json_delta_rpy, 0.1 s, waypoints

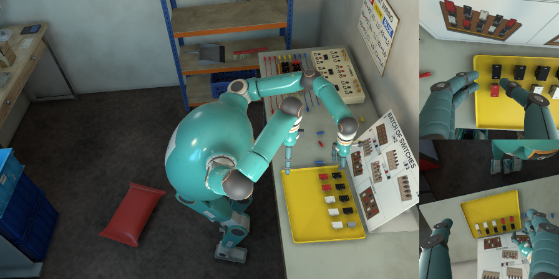R 320 -191 1153, 0 0 -100, 0 100 0, 126, tips 0 -75 146, 12 74 147, -12 74 147. L 539 -19 904, -2 0 -100, 18 -98 0, 36, tips 0 27 145, 12 -26 147, -12 -26 147. Base. Camera 299 -1040 2188, -20 64 -74, 98 17 -12

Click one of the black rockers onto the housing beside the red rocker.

{"right": {"position": {"x": -0.1, "y": 0.5, "z": 0.2}}, "left": {"position": {"x": 4.3, "y": -13.9, "z": -6.2}, "rotation": {"roll": -0.3, "pitch": -0.4, "yaw": 0.0}, "thumb": {"thumb_x": 0.0, "thumb_y": -0.6, "thumb_z": 0.2}, "index": {"index_x": 0.0, "index_y": -0.1, "index_z": -0.1}, "middle": {"middle_x": 0.0, "middle_y": 0.3, "middle_z": 0.4}}, "base": {"forward": -0.2, "left": 0.5, "turn_left": 0.0}}
